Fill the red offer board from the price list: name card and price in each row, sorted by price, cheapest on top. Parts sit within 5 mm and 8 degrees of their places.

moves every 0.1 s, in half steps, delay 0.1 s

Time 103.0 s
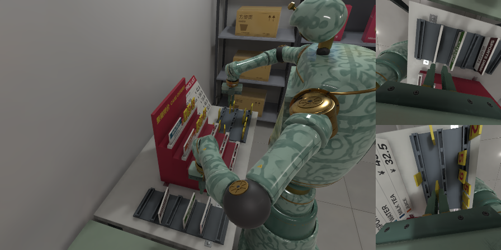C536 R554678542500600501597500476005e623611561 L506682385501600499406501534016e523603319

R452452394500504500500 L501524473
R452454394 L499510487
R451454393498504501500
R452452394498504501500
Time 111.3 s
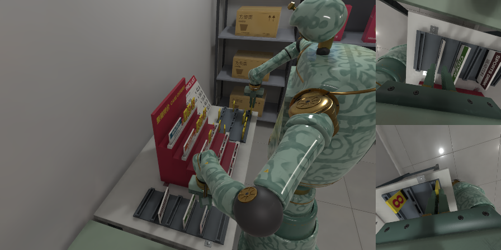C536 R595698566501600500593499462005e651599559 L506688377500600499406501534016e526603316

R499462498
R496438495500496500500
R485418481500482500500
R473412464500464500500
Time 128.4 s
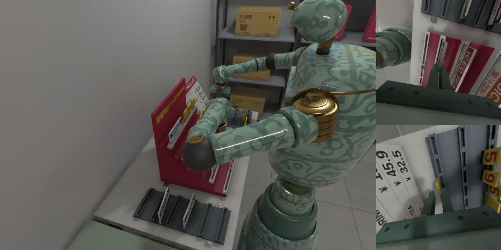C536 R541689555501600501594500467016e612621556 L520670427500600498406501535005e500605359

L500542500503500501500
L502538499
L501528497
L500522500
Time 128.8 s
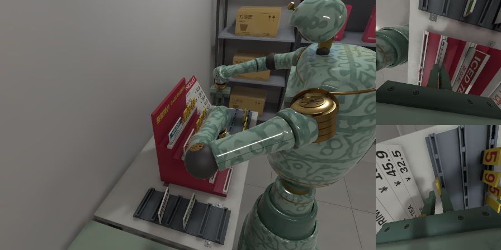C536 R541689555501600501594500467016e612621556 L520678427500600499406500535005e502611359

L500518500
L500514500
L500508500
hold
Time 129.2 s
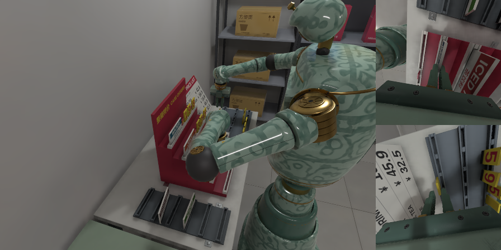C536 R541689555501600501594500467016e612621556 L520682427500600499406500535005e503613359

hold
R500514500 L502500499500500500511
R500528500
R502536499
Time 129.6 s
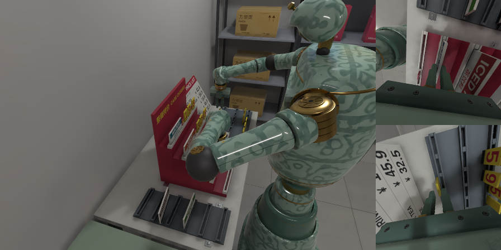C536 R541691555501600501594500467016e612621556 L520682427499600499406500535016e503613359

R502534499 L500498500
R502526499 L500492500
R500514500 L499478498
R500508500 L498450496
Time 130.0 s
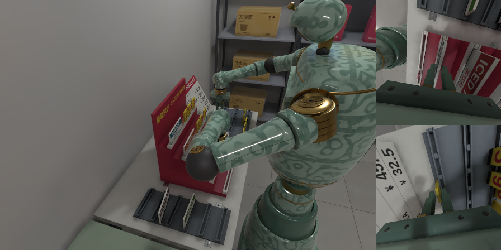C536 R541697555501600501594500467016e611624554 L520681427499600499406500535016e502613359

R500502500500500500484 L492424493
L476410482500498500500
L455412470499496498500
L433436454499494498500
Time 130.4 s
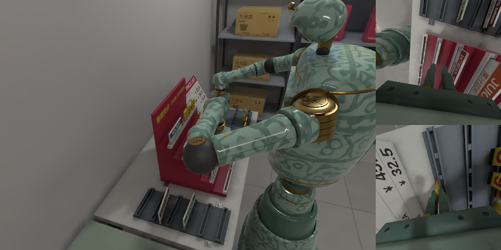C536 R541698555501600501594500467005e611625554 L516665425499600500406500534016e501603356

L415464444500494500500
R502494499 L408504439498494501500
R502486499 L408536439498494501500
R500464500 L411560440498494501500
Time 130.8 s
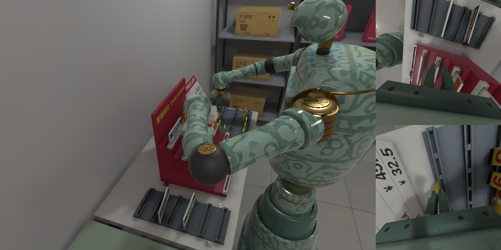C536 R541697555501600501594500467005e611625554 L498660413500600499404501529016e505598343

R499442494500496500500 L413570441500492500500
R498426477500478500500 L414576442501492502500
R498422457500460500500 L418578445501494502500
R494428434499440498500 L421576448499494503500
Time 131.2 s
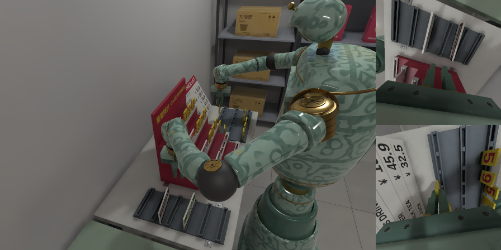C536 R541684552500600502597500477005e612620557 L480675400501600499403501524016e509604336

R492436416499424498500 L430568453
R491442407499414498500 L449548466499496503500
R491444403497410499500 L471530480
R493444402497410499500 L487514491
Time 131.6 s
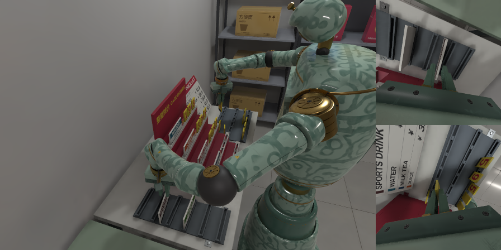C536 R539671534500600502594499533005e608616557 L467687391501600499402501521016e510610338

R493444402500412500500
R492444405500412500500 L500500500500500500500
R490444406499412498500
R492446405497412499500
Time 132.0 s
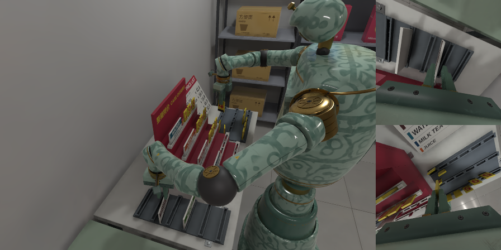C536 R537659513500600502554499584005e597614554 L466689390501600499402501521016e509611338

R492450405498414501500
R492466405500414500500
R492486405500414500500e434514447
R490512406500414500500e441538439
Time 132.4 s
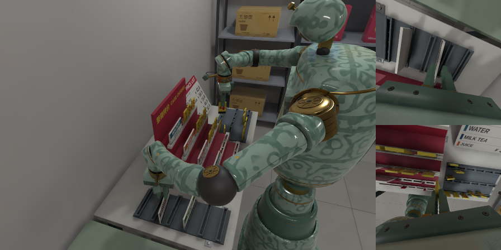C536 R535650493500600502491498600005e582611547 L466689390500600499402501521016e509611338

R491534407498414501500e451558430
R493550407498414501500e462570423
R493556407498414501500e469562422
R493556413500420500500e477554425
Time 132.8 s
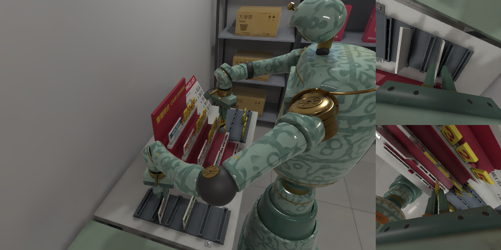C536 R533658472500600501432499573005e571621532 L466689390500600499402501521016e509611338

R492552425500430500500e482542436
R494538448499452503500e491530456
R498524472499474503500e499524474
R499510489498488501500
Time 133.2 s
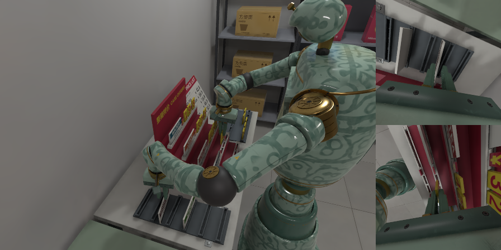C536 R531668458499600501407499536005e567630518 L466689390501600499402501521016e509611338

R501502497
hold
hold
R501508502
R503520501
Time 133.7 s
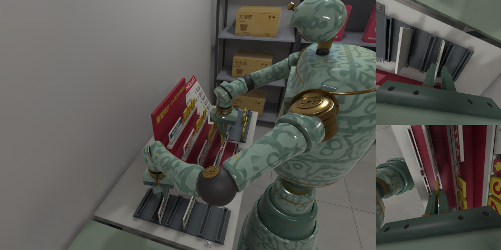C536 R531668457499600501406499533005e567632517 L466689390500600499402501521016e509611338

R502536499
R502544499
R502538499
R502528499
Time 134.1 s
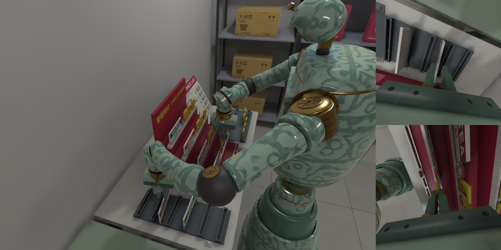C536 R531675457500600501406499533005e571638515 L466689390500600499402501521016e509611338

R502522499
R500520500500502500500
R500518500
R500510500
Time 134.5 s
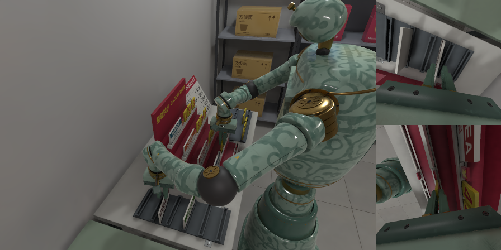C536 R531681457499600501406499534005e573642514 L466689390500600499402501521016e509611338

hold
R503500501
hold
hold
